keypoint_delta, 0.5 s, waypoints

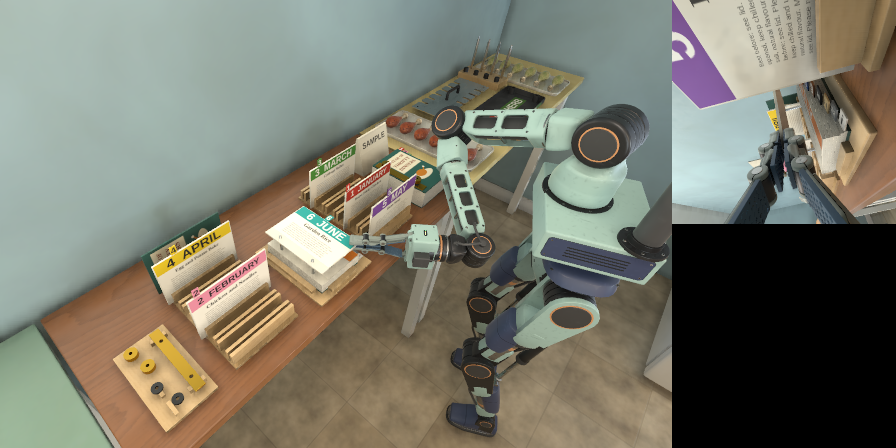R 67 671 636, -100 1 8, 1 100 1, 3. Base. Camera 744, 2 69 72, 100 -2 0

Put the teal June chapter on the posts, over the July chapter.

R499505498497507498505536506 B500500500
